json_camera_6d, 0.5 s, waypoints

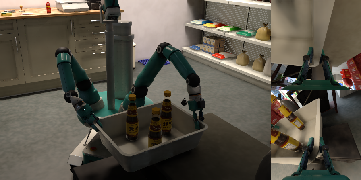R -185 183 1428, 67 64 -39, -74 58 -32, 17. L 327 182 1461, 15 99 2, 86 -14 49, 17. Camera 863, 1 -92 -39
{"right": {"position": [-0.185, 0.183, 1.428], "rotation": [-0.020, -0.502, -0.865, -0.745, 0.584, -0.322], "gripper": 0.017}, "left": {"position": [0.327, 0.182, 1.461], "rotation": [-0.488, 0.055, 0.871, 0.860, -0.137, 0.491], "gripper": 0.017}}

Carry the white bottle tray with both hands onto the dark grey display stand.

{"right": {"position": [-0.058, 0.152, 1.481], "rotation": [0.015, -0.522, -0.853, -0.686, 0.615, -0.389], "gripper": 0.000}, "left": {"position": [0.447, 0.151, 1.525], "rotation": [-0.478, 0.069, 0.875, 0.853, -0.199, 0.482], "gripper": 0.000}}
